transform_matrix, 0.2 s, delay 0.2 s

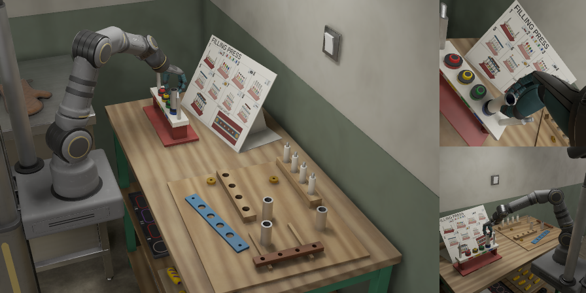R 462 313 180, -2 1 -100, 99 17 -2, 23, tips 12 19 104, 17 56 105, 3 55 105. Base. Camera -32 -1404 1085, 30 79 -54, 93 -36 0
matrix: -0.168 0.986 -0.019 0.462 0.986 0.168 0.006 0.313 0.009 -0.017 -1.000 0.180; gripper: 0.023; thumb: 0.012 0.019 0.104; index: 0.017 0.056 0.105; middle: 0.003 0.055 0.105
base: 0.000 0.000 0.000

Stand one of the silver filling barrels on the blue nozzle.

matrix: -0.168 0.986 -0.018 0.462 0.986 0.168 0.005 0.313 0.008 -0.017 -1.000 0.175; gripper: 0.009; thumb: 0.013 0.029 0.102; index: 0.017 0.050 0.103; middle: 0.003 0.053 0.104
